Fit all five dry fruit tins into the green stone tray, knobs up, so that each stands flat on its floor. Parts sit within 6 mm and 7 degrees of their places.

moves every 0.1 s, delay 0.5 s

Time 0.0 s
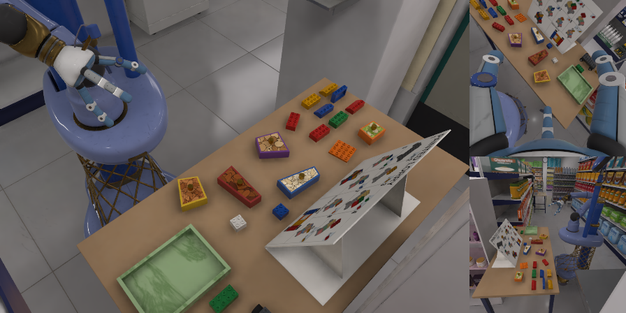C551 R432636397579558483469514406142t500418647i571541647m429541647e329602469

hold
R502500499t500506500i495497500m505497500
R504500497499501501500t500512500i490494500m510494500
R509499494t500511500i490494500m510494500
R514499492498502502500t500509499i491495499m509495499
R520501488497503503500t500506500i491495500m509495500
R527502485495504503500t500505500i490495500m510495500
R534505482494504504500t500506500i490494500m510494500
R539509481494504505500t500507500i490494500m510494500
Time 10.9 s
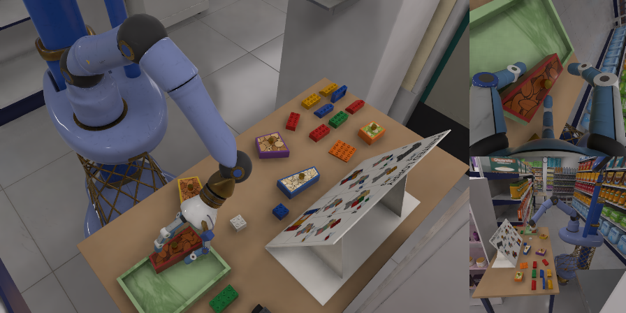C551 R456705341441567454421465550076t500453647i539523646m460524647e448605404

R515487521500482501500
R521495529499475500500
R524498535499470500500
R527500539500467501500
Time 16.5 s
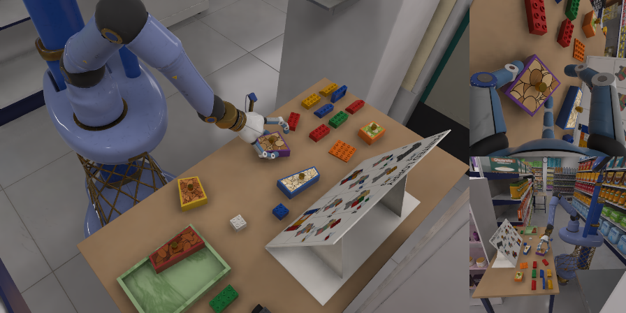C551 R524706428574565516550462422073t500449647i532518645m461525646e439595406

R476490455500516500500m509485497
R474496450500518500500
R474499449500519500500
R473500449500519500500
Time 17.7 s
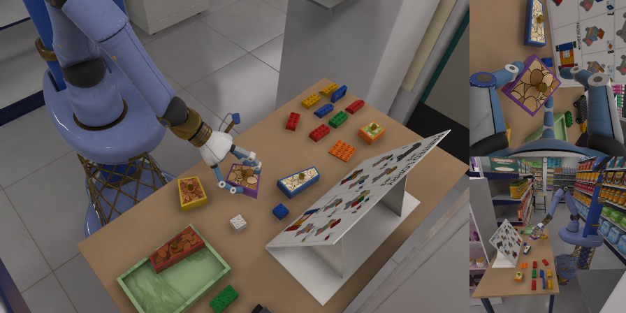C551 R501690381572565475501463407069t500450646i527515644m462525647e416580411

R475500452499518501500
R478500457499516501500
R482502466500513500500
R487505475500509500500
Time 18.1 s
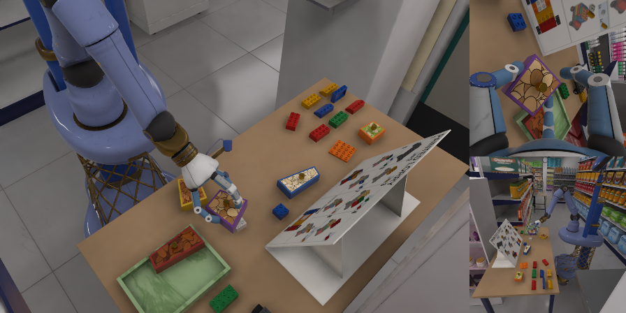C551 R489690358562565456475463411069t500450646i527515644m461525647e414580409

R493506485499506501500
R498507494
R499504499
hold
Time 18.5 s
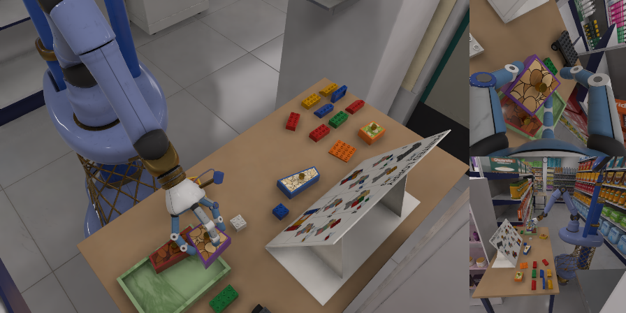C551 R478690336548565441453463420069t500450646i527515644m460524647e415582406

hold
hold
hold
R500500500
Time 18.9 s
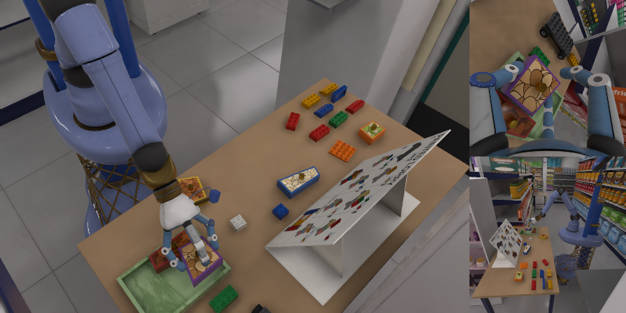C551 R474692328542565437446462425069t500450646i527515644m460524647e418585403

R500501501501500499500
R500503501
R500504500501500500500e505502500
R500505500e505502500
R500505501e503503498
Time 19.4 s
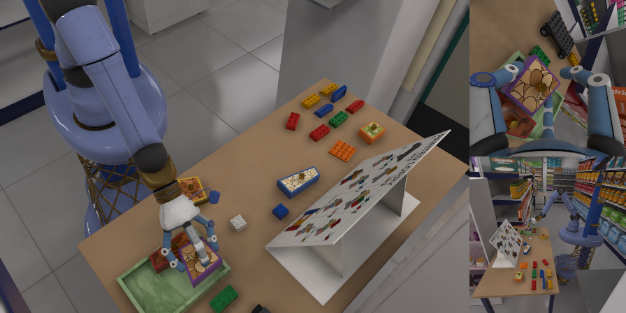C551 R474693328542565437445462425069t500450646i527515644m460524647e418585403

R499504500e502503497
R500504500e502503496
R500505500e502503496
R499505500e502503497
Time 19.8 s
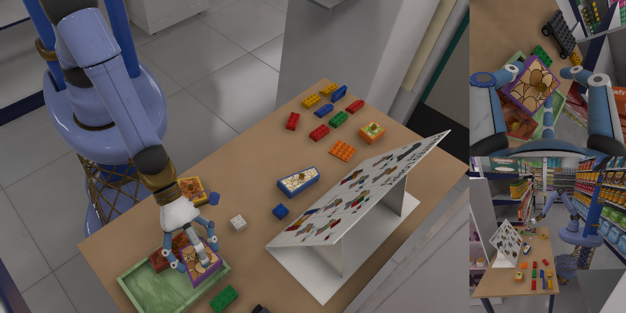C551 R474695328542566437445464425069t500450646i527515644m460524647e419585402

R499505500e501503497
R500505501e501503497
R500505500e502503497
R500505500e502503497
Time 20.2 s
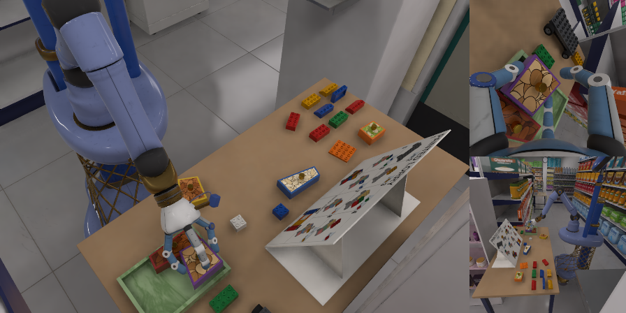C551 R474697329542566437445464425069t500450646i527515644m460524647e420587401

R500504500e502503497
R500504501e502503497
R500505501e502503497
R501505501e503504497
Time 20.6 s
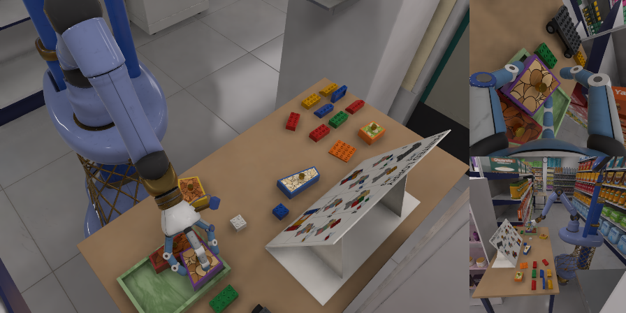C551 R474699329542566437445464425069t500450646i527515644m460524647e421588400

R503504501e503503498
R503503502e503503499
R502504502e503503499
R501503501e502503498
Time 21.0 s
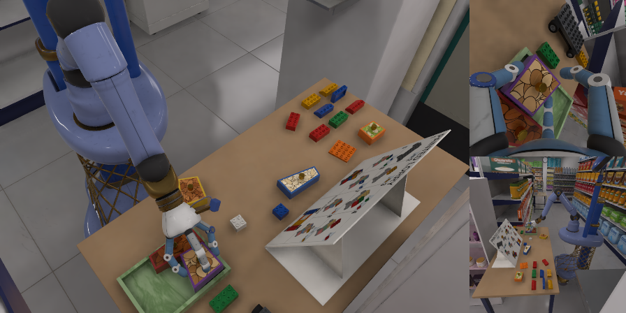C551 R474702329542566437445464425069t500450646i527515644m460524647e422589398

hold
R500499500
hold
hold
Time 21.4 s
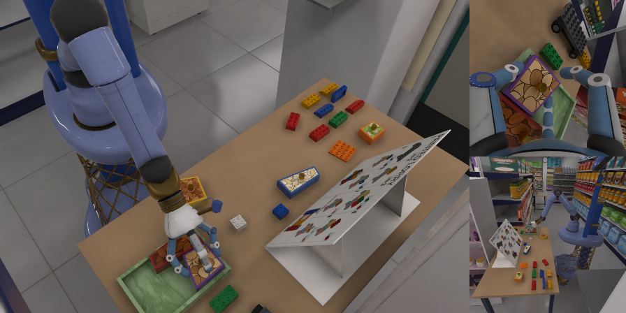C551 R475704329542566437445464425069t500450646i527515644m460524647e423591397

R500500500
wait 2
Rt500507500m507492499
R500499500t500501500m501498500
Rt500499500i501500500m499500500
Rt500499500i502501500m499500500
R500499500t500498500i503502500m498501500
R500498500t500498500i503502500m498501500
Rt500493500i510506501m493503500
Rt500488500i520512502m489505500
Rt500491500i521512502m491504500
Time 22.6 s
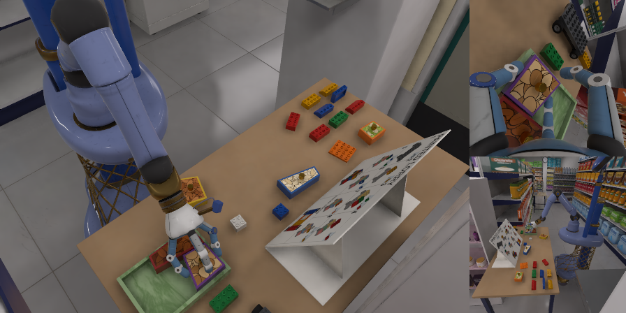C551 R476704329542566438445464425071t500448646i527515644m459525647e423591397

Rt500497500
Rt500502500i507504500
R500499500
R500494500t500498500i505503500m496502500
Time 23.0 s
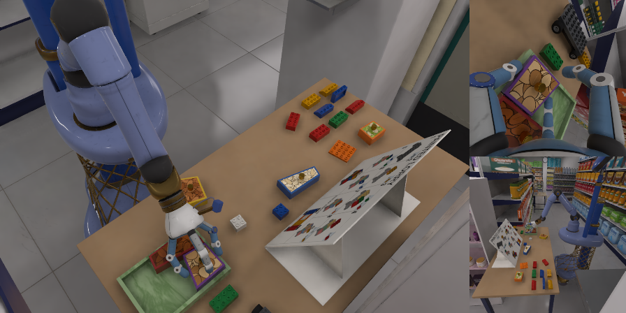C551 R476703329542566437445464425079t500445646i531518645m456527647e423591398

R500487500
R499477502500499500500
R498469506500496500500
R497473515500490500500
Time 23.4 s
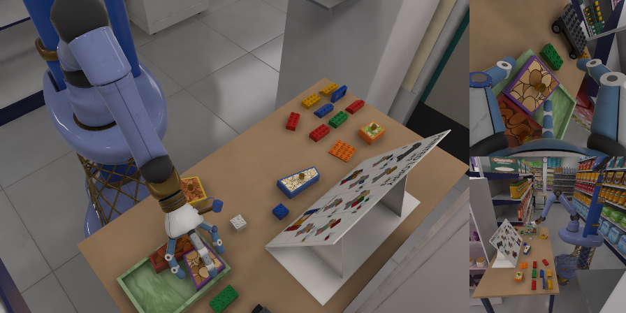C551 R476704329542566438445464425106t500437647i552530647m447531647e423591398

R496484524500484500500
R494494534501476501500
R493498543501470501500
R492499548501467500500
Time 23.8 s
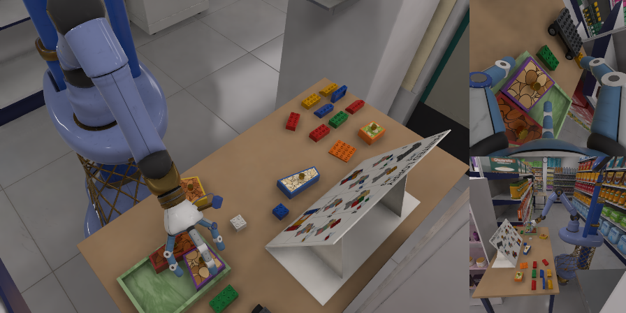C551 R476698330543565438446464424113t500436647i556532647m444533647e421587401

R493500550502465500500e443507487
R493501548501466501500e443512485
R493500543500469500500e462509491
R494500541501470500500e488502500
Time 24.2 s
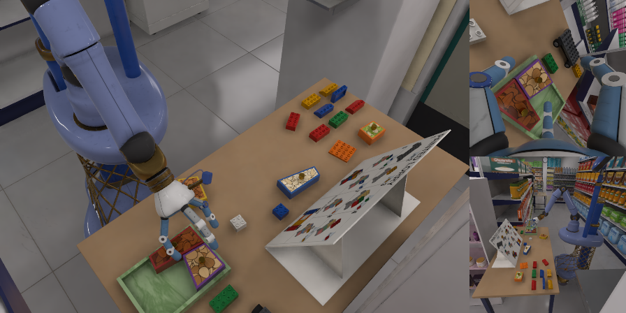C551 R474690340555566449465463414114t500435647i556533647m444533647e407581404

R495503544501469501500
R495508539501473501500
R495513530502479501500
R497514519502486501500
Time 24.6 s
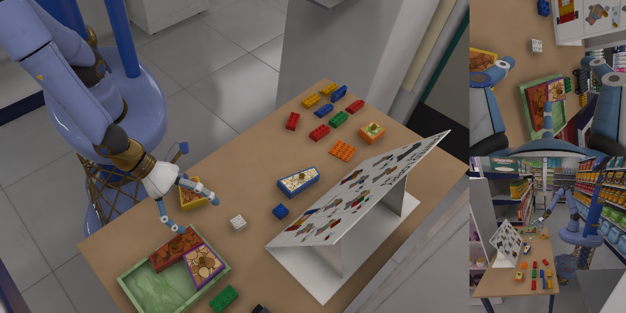C551 R470690362571568481511463408114t500435647i556533647m444533647e385582400

R499511510501493500500
R500507504
hold
R500500501
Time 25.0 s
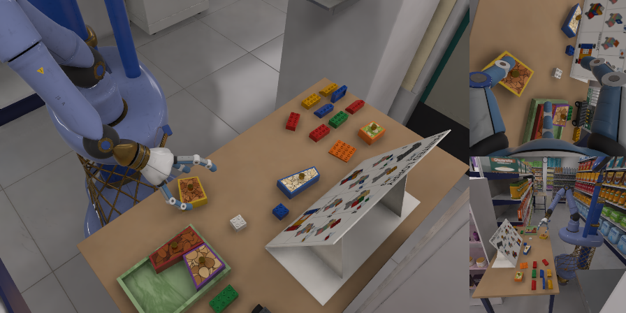C551 R467691380572569511548462421114t500435647i556533647m444533647e383582401

hold
hold
hold
R500502500500499501500
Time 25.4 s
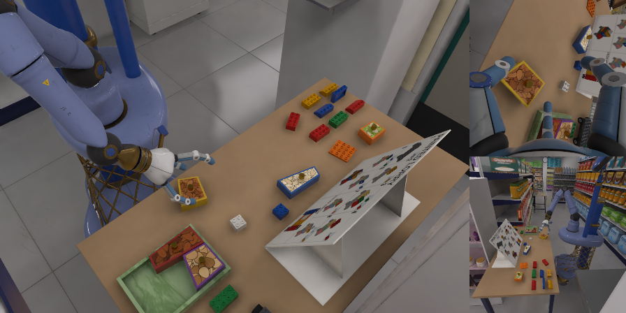C551 R466696386570569521558464427114t500435647i556533647m444533647e383585396

R500505500
R501509501
R500512501
R500515501500500501500e495513485
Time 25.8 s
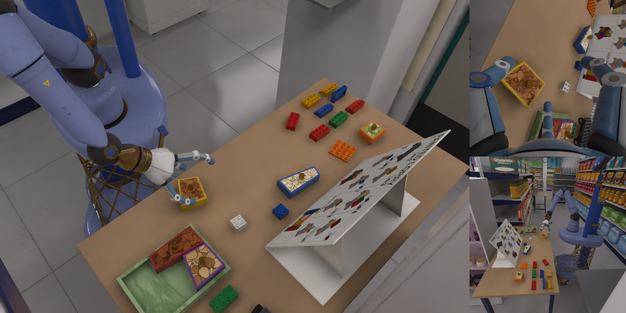C551 R466696386569569521558464427114t500435647i556533647m444533647e384585396

R500515501
R500512500
R499509500
R500505500
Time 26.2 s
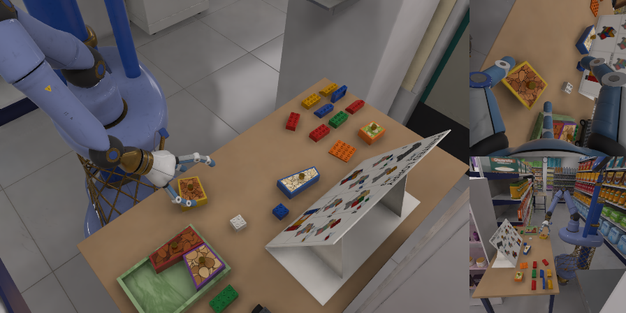C551 R466699386569569522559464427114t500435647i556533647m444533647e384587394

hold
hold
hold
Rt500509500i495497500m504497500
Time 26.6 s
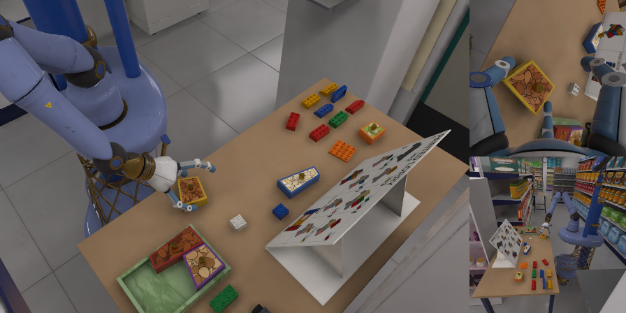C551 R466705386568570522559465427114t500435647i556533647m444533647e382592388

R500501500t500514500i491494500m509495500
Rt500512500i490494500m510494500
Ri490494500m510494500
Rt500494500i499500500m502498500
Rt500498500i497498500m506495500
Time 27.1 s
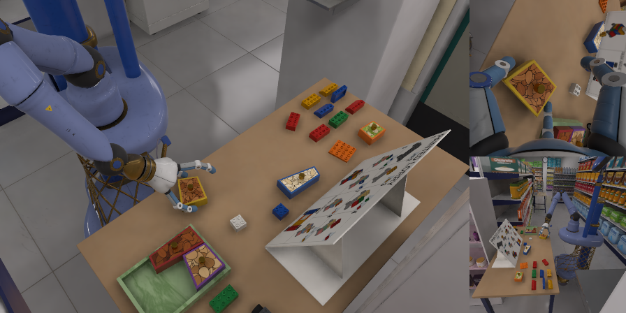C551 R466706386568570521559465427114t500436647i556533647m444533647e382593386

Rt500504500i493496500m509493500
Rt500508500m508494500
R500499500t500514499i489494498m512491499
R500493500t500514499i491495498m512490499
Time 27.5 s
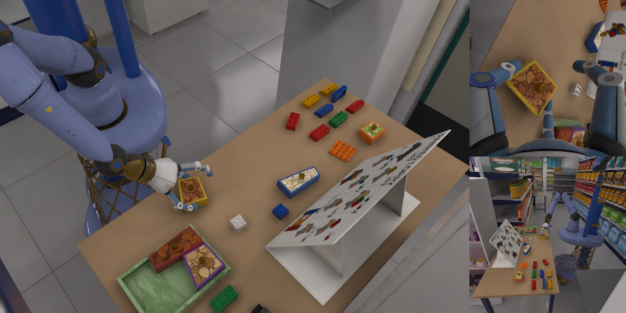C551 R466706386568570521559465427093t500445647i545526647m451530647e382594386

R500484499500501500500m512488499
R500472495500505500500t500510500m511486499
R501462490500510500500e503470538
R501464484500516500500e500474538
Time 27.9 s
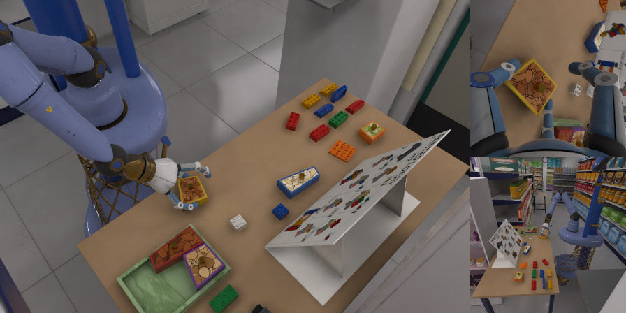C551 R466706386568570521559465427088t500444647i539522647m454528647e382594386

R501473479500522499500m510485498e500482531
R502485476500526499500
R501494474500528499500
R498499474500529500500
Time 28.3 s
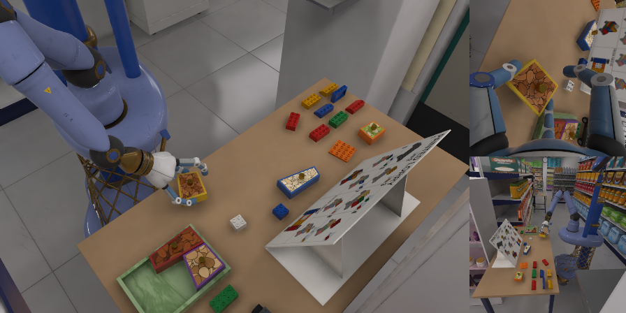C551 R466697385569570518555465424081t500446647i531518645m454530647e383587393

R497501475500530500500
R497500475499530500500m510485498
R495499473499530501500
R493498475499530501500
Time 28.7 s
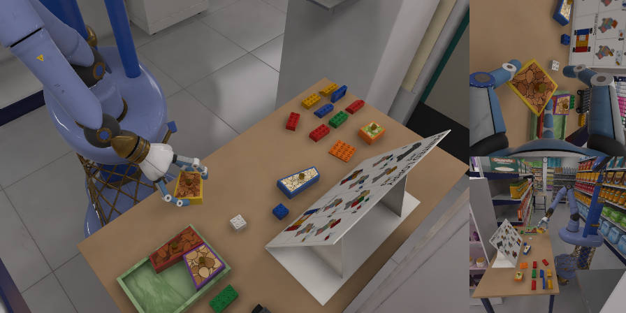C551 R468687374571570493526465410081t500445647i531518645m454529647e383578407

R493499476499530501500
R493499476499530501500
R492499476499530501500
R491500477499530501500
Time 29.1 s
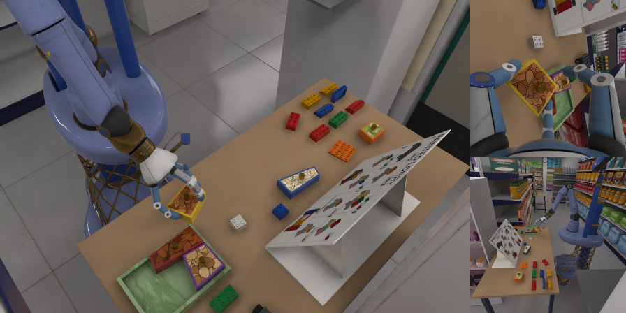C551 R467687362562570463484465407081t500445647i531518645m453528646e393575412

R490500477499530501500
R489500478499530501500
R488501478500530501500
R487501478500530501500
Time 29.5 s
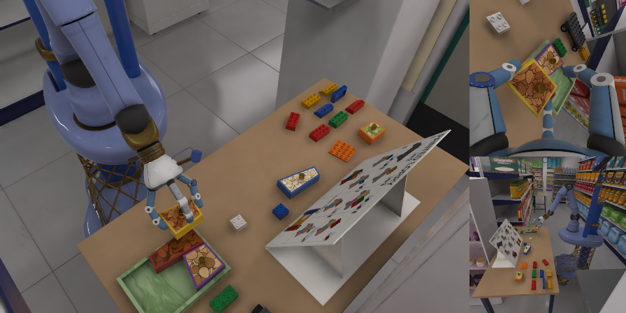C551 R463687351540570440446465423081t500445647i531518645m452528646e406574418

R486501478500531501500e518514483
R485501479500530501500
R483501479500530501500
R482500480499529501500
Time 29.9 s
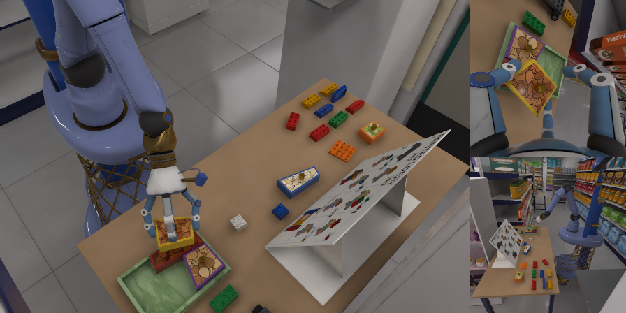C551 R458687340510569429418465455081t500445647i531518645m452528646e417577419

R482500480500529501500
R481500481500528500500
R482502483500524500500
R485507487499519501500
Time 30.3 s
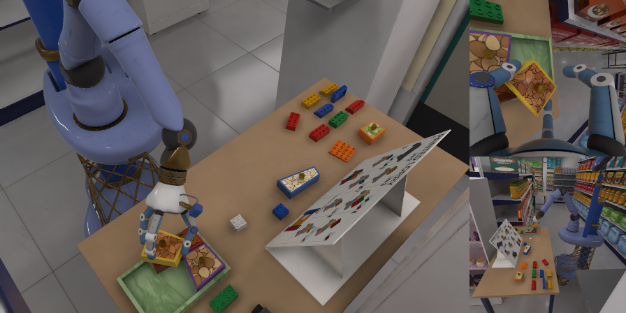C551 R451687330477570432406465496081t500445647i531518645m452528646e425582413

R489512491499514501500
R494512495500508500500
R497508498500503500500
R499504499
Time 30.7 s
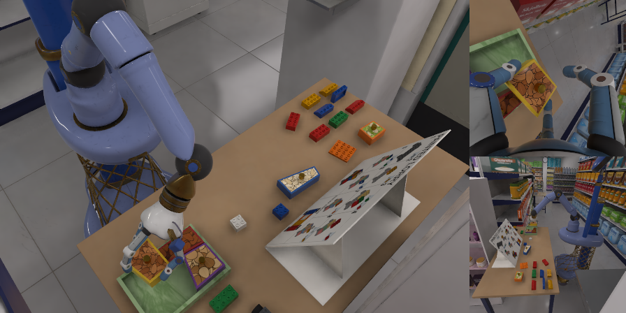C551 R442687322451570448413465535081t500445647i531518645m452528646e431591403

hold
hold
hold
hold
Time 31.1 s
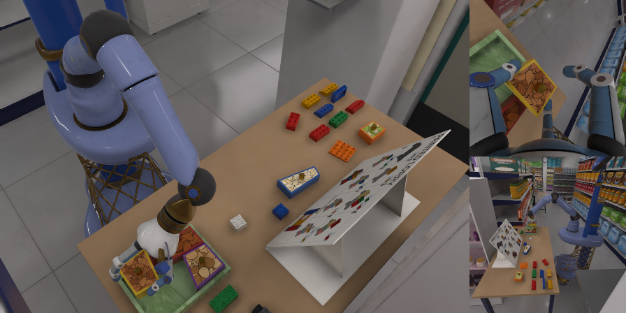C551 R438692319442569458421464550081t500445647i531518645m452528646e434599396

R500500501
R500501501499499500500
R500502500
R500504500
R500505500
R500505500
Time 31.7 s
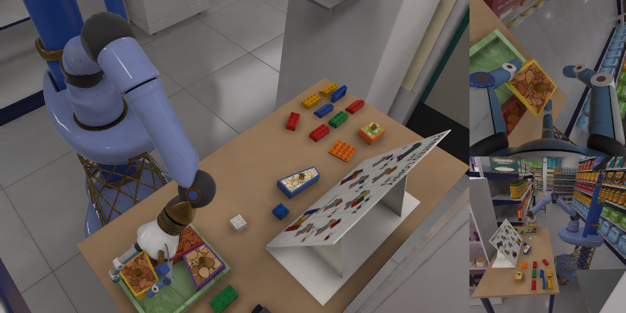C551 R438693319441569458421464551081t500445647i531518645m452528646e434599396

R500504500
R500504500
R500505500
R500505500
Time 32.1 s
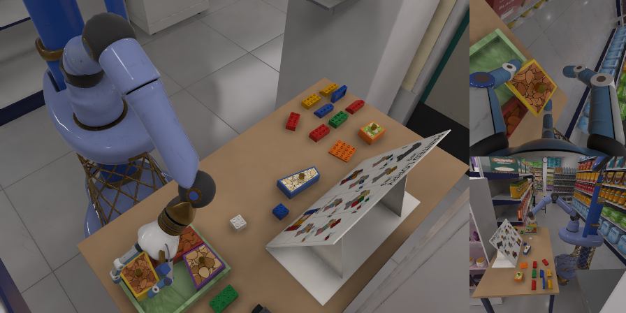C551 R438694319442569457421465550081t500445647i531518645m452528646e434600396

R500504500
R500504500
R500505500
R500505500
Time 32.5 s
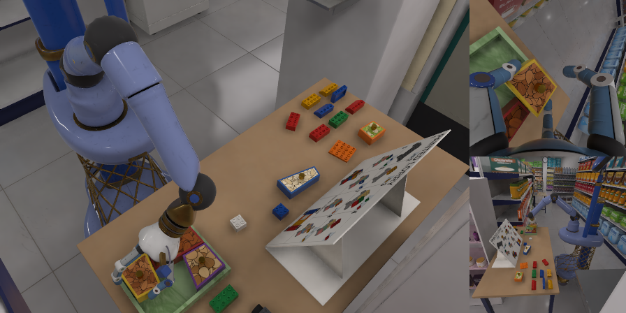C551 R438696319442569457421465550081t500445647i531518645m452528646e435601395

R500504500
R499504500
R499505500
R499505500
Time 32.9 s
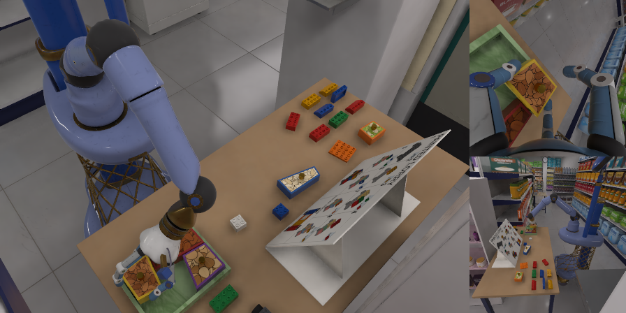C551 R438699319442569457421465550081t500445647i531518645m452528646e436602394

R499504500
R499504500
R500503500
R500501500
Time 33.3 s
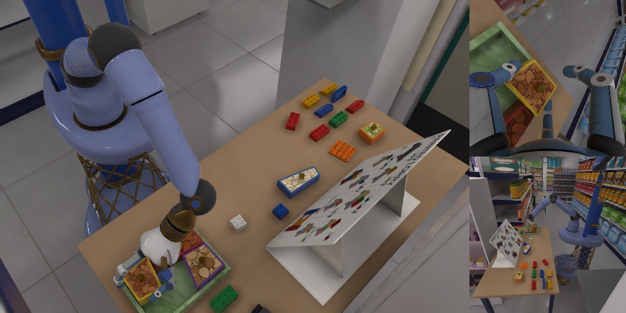C551 R438701319442569457421465550081t500445647i531518645m452528646e436603393

hold
hold
Rt500506500m506493500
Rt500501500m501499500
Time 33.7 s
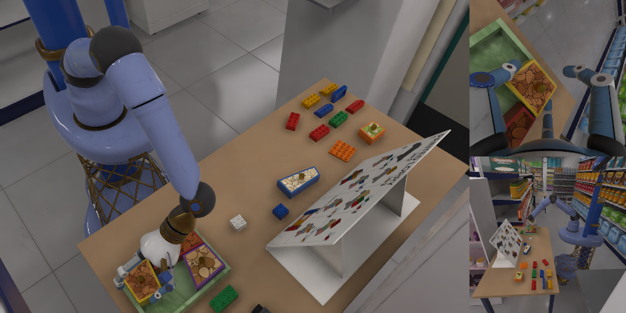C551 R437703319442569457421465550081t500445647i531518645m452528646e437605393

Rt500499500i501500500m499500500
Rt500498500i502501500m499500500
R500499500t500498500i503502500m498500500
R500498500t500498500i503502500m498501500
Rt500493500i511506501m493503500
Rt500488500i520512502m489506500
Ri521512501m491505500
Rt500496500i515509500m496502500
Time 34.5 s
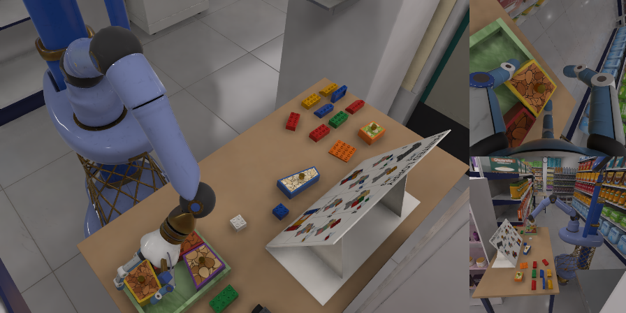C551 R437703318442569457421465550085t500442647i532518645m451529646e437605393

Rt500502500m501499500
Rt500504500i499500500m501500500
R500496500t500513500i493496500m505497500
R500491500t500513500i490494500m509495500
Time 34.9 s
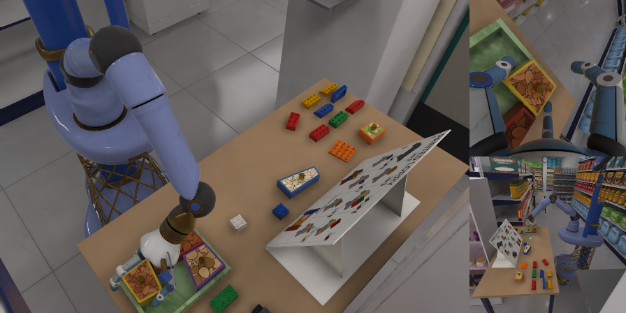C551 R437703318442569457421465550110t500433647i547527647m442533647e437605393

R501482502500499500500t500509500i490494500m511494500
R503473503i490494500m511494500
R510475507501499498500t500502500i490494500m511494500
R519485513503497496500t500504500i490494500m511494500
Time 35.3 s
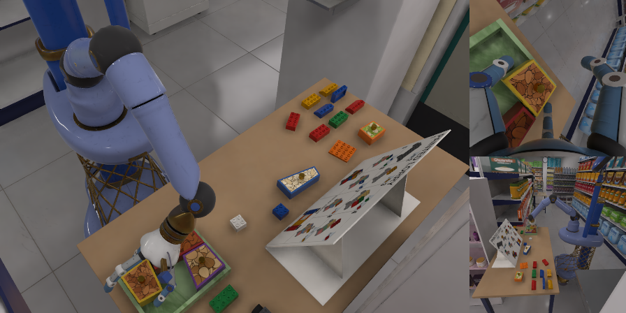C551 R437703318442569457421465550116t500434647i556532647m441534646e437605393

R528493520504495495500t500507500i490494500m510494500
R537497527506494494500t500508500i490494500m510494500
R542499531507493493500t500511500i490494500m510494500
R545499533507492492500t500512500i490494500m510494500
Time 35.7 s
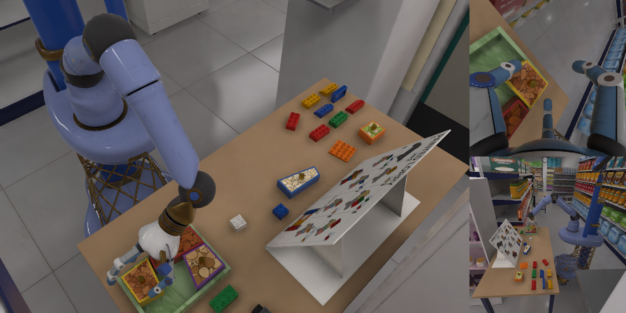C551 R439694320443569456420465549090t500446647i543525647m454527646e435600395

R546499533507492492500t500512500i496497500m509494500e505495512
R546499533508492492500t500513500i496498500m504497500
R547500533509492492500t500506500i498499500m503498500
R546500533509492493500t500503500i499500500m501500500
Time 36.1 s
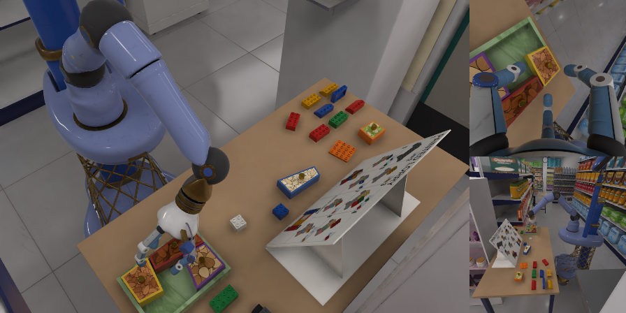C551 R453691330452577457414469540065t500454647i531518647m466520647e433595400

R547499533509492493500t500504498i495497498m506497498
R547499533509492493500t500502500i499500500m501500500
R546500533509492493500t500504499i496498499m504498499
R547500533509492493500t500500501i502501501m498501501
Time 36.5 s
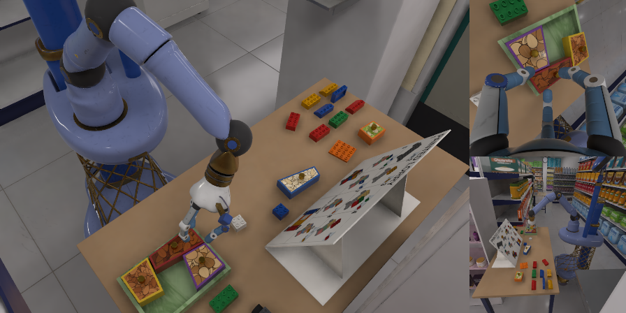C551 R473691345467586461406476525042t500470647i524514647m475514647e435593405

R546500532509492494500
R546500533510492494500
R547500533510492494500e516521495
R547500532510492494500e517526492
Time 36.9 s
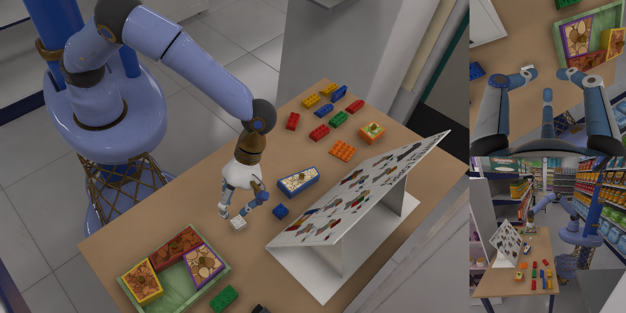C551 R494691360480593470402482511036t500473646i522513646m478513646e439595406

R545502530509492495500e520529495
R542506529509492495500e522532498
R535512524508494496500e520533499
R526517517506496497500
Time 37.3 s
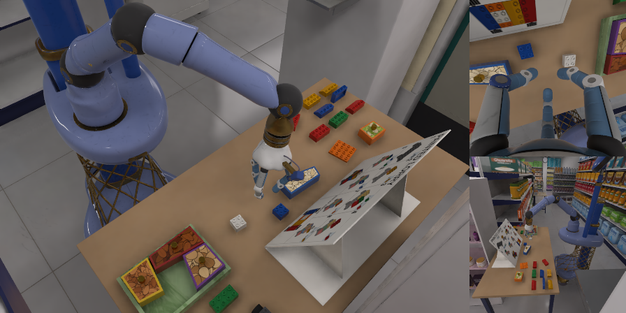C551 R515691376491598482401490497038t500473647i523513647m477513647e445601406

R516517510503497498500
R508512505
R502506501501500499500
hold
